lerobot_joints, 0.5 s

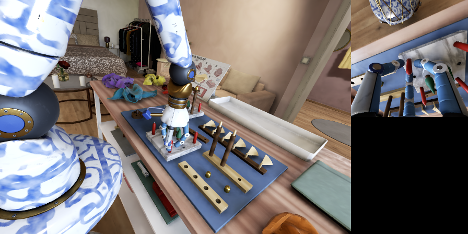R joints 0 19 5 130 -3 32 -34, 403 27 66, 0 0 -100, 76 65 0, 25, tips 0 -21 146, 17 10 146, -18 10 147. Torso joints 526. Base. Camera 129 -324 408, 54 70 -47, 82 -55 14
{"j1.pos": 0.2, "j2.pos": 18.7, "j3.pos": 5.0, "j4.pos": 129.6, "j5.pos": -2.6, "j6.pos": 31.7, "j7.pos": -33.7, "grip.pos": 17, "thumb_x.pos": 0.0, "thumb_y.pos": -21.1, "thumb_z.pos": 145.9, "index_x.pos": 17.2, "index_y.pos": 9.8, "index_z.pos": 145.9, "middle_x.pos": -17.5, "middle_y.pos": 9.9, "middle_z.pos": 146.6, "t1.pos": 525.9, "forward.pos": 0.0, "left.pos": 0.0, "turn_left.pos": 0.0}

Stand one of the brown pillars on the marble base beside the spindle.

{"j1.pos": 1.2, "j2.pos": 14.6, "j3.pos": 5.3, "j4.pos": 127.3, "j5.pos": -1.8, "j6.pos": 38.1, "j7.pos": -35.1, "grip.pos": 20, "thumb_x.pos": 0.0, "thumb_y.pos": -21.5, "thumb_z.pos": 146.7, "index_x.pos": 19.8, "index_y.pos": 11.5, "index_z.pos": 146.8, "middle_x.pos": -19.5, "middle_y.pos": 11.3, "middle_z.pos": 146.5, "t1.pos": 525.9, "forward.pos": 0.0, "left.pos": 0.0, "turn_left.pos": 0.0}
